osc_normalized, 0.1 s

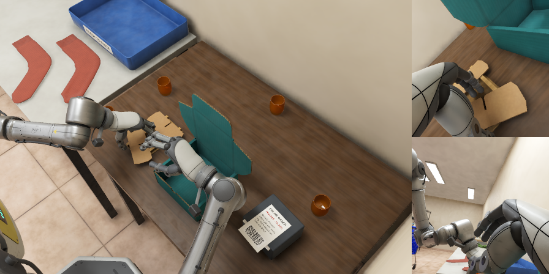R 456 -35 204, -40 81 -44, 23 55 81, 36, tips 14 25 134, 26 77 135, 7 77 135, -11 43 71. L 499 146 31, 0 0 -100, -96 27 0, 72, tips 11 -7 134, 26 -95 135, 7 -95 135, -11 -44 72. Base. Camera 258 -559 1022, 34 47 -82, 74 -67 -7

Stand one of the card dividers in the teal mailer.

[0.000, 0.000, 0.000, 0.000, 0.000, 0.000, 0.30, 0.000, 0.000, 0.000, 0.000, 0.000, 0.000, 0.000, 0.000, 0.000, 0.000, 0.000, 0.000, 0.000, 0.002, -0.023, 0.000, 0.000, 0.000, -0.40, 0.000, 0.000, 0.000, 0.000, 0.000, 0.000, 0.000, 0.000, 0.000, 0.000, 0.000, 0.000, 0.000, 0.000, 0.000]
